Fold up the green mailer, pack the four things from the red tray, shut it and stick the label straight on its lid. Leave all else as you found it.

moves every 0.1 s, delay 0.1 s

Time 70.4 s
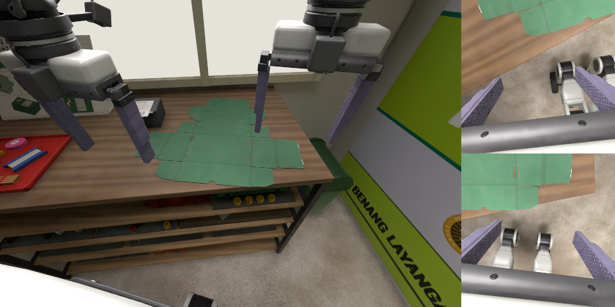C545 R531553314500600500597500476128e588497268 L444559308500600500597500477128e382493265

hold
R500497500 L500497500
R500490500e500491500 L500490500e500491500
R500482500e500482500 L500482500e500482500
R500478500e500478500 L500478500e500478500
R500479500e500479500 L500479500e500479500
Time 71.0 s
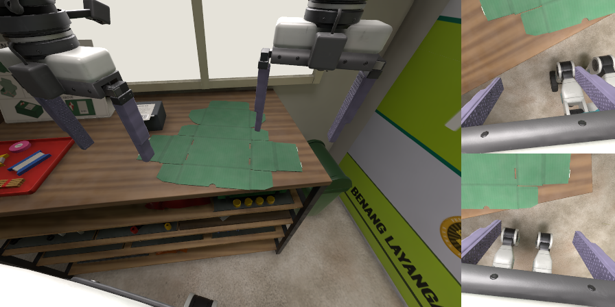C545 R531552314500600500597500476128e588497268 L444558308500600500597500477128e382493265

R500483500e501481500 L500483500e500480501
R500491500e501488500 L500491500e500488501
R500498500
L500500500
hold
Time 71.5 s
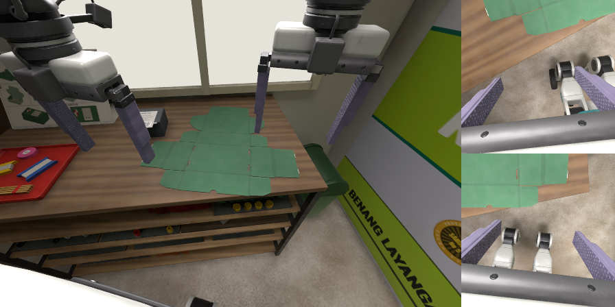C545 R531553314500600500597500476128e588497268 L444559307500600500597500477128e382493265

hold
hold
hold
L503501499500498498500
L507501499499496494500
L511501499498494491500e494506496
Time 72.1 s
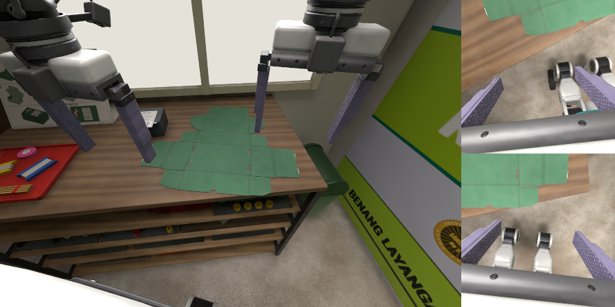C545 R531553314500600500597500476128e588497268 L446559307504600499598496480128e381494265

L515501499497492487500e492507494
L520500498496490484500e490510493
L524498499495487481500e488514492
L528494501494485477500e486519492
L532488504493483474500e485521491
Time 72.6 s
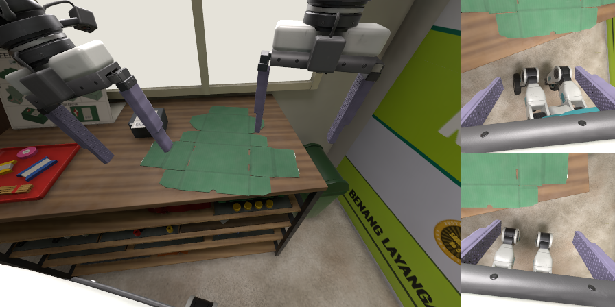C545 R531553314500600500597500476128e588497268 L457558307537593496593463502128e376500261

L535482507491480471500e485524492
L536475511488479468500e485528493
L534468516486478465500e486532494
L530461523483476463500e487536495
L524456529479475462500e489539498
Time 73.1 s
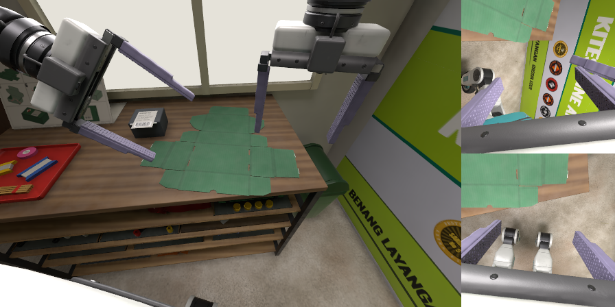C545 R531553314500600500597500476128e588497268 L476543315585553504545425548128e368516257

L517454535475476461500e492541502
L509455541472477459500e495542504
L502461547468478459500
L497471552464480460500e503545514
L495486555459482461500e508543517
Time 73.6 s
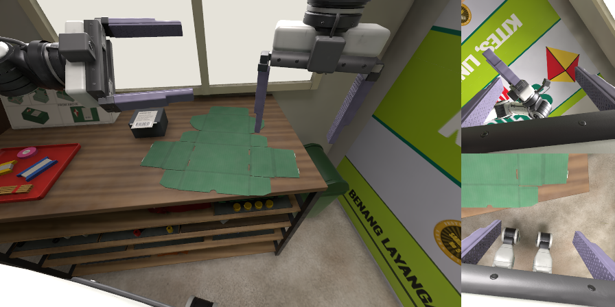C545 R531553314500600500597500476128e588497268 L479522338594492533467464587128e366539261

L498502554456485463500e512542520
L506521550453489467500
L518539543450492471500
L532554531448494476500
L545566516449497483500e530528532
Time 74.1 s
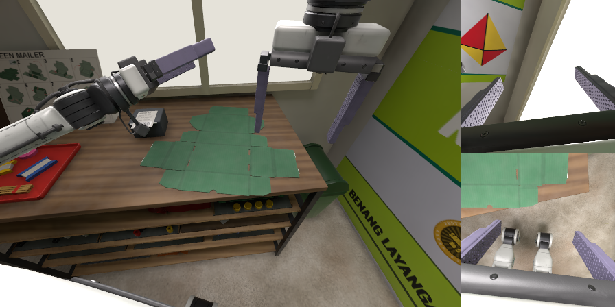C545 R531553314500600500597500476128e588497268 L486536363576488564458565563128e376558275

L545570504455497494500e528519530
L527568501467496510500e521504525
L503562500480497524500e512492518
L490558495485501531500e507486515
L490553487481505527500
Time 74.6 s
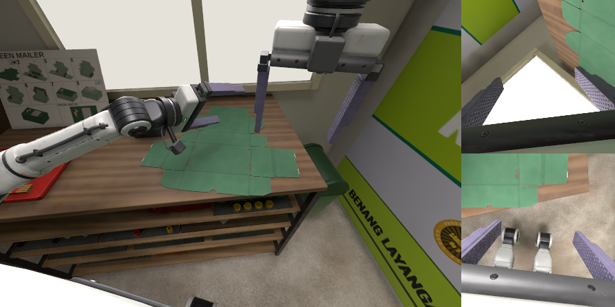C545 R531553314500600500597500476128e588497268 L497572363566540563438576516128e387561287

L502546483471502515500e516486522
L516535483462493501500e525486527
L523525484459485496500e530484529
L523518483461482497500e531481527
L520512482465482500500e528477523
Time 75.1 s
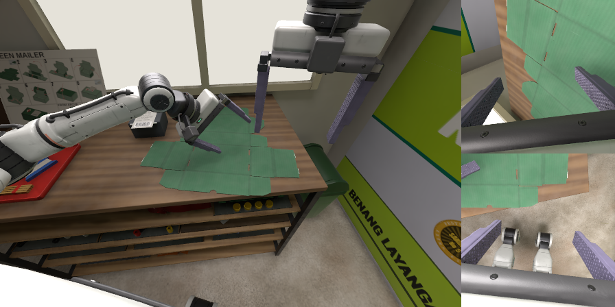C545 R531553314500600500597500476128e588497268 L504590354557577530435564459128e400552301

L516506482469482502500e528476520
L512502483472482504500e525476516
L509499485476483505500e523475513
L506496487479484506500e523477511
L504494489482485507500e520479509
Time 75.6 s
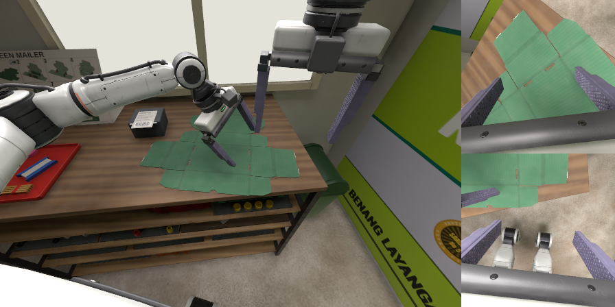C545 R531553314500600500597500476128e588497268 L511591345545589504454527415128e413539309

L503493491486486507500e519479506
L502493493489488506500e515482504
L501493494491490505500e513484503
L500494495492492504500e510488502
L501495497495494503500e507491501
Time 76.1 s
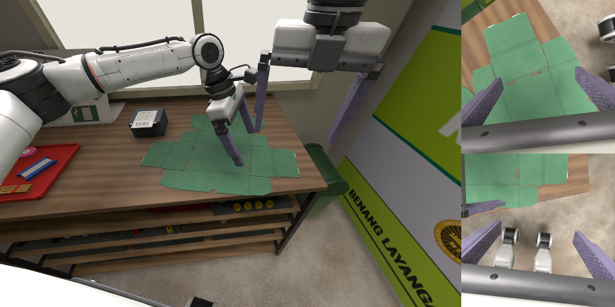C545 R531553314500600500597500476128e588497268 L512587341535593493473503404128e421530312

L500497498497496502500e505495501
L500498499
hold
L500500500500500500500
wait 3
R499500498499500501500
R497501494498500502500
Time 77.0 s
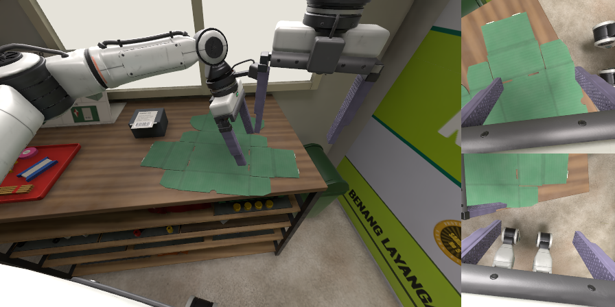C545 R531553314500600500597500476128e588497268 L512586340533594492476500403128e422528312

R495502490497500503500
R493503486496499504500e505500497
R491503481494499506500e506499495
R489502477492500508500e508500495
R488501472490500509500e509501495
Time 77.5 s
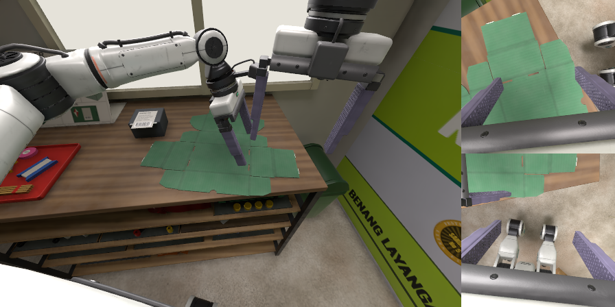C545 R527554307492599491597506477128e592497266 L512586340533594492476500403128e422528312

R486500468489500510500e511501494
R484498464487501511500e512502494
R481495462485503513500e513504494
R477492464483507517500e516507493
R470488472480515521500e519513494
